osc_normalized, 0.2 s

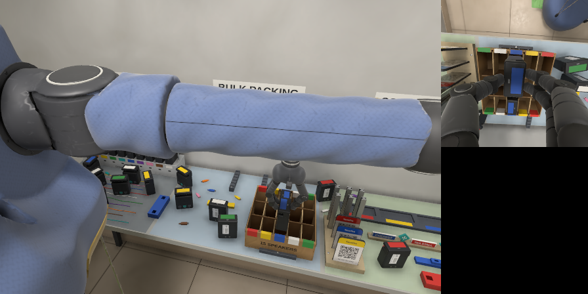R 414 -691 209, 0 0 -100, 23 97 0, 37, tips 0 -31 177, 15 29 178, -15 29 178. Base. Camera -378 -494 923, 86 4 -51, 4 -100 -1

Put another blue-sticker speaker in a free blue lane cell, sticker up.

[0.006, 0.014, -0.137, 0.000, 0.000, 0.000, 0.71, 0.000, 0.000, 0.000, 0.000, 0.000, 0.000, 0.000, 0.000, 0.000, 0.000, 0.000, 0.000]
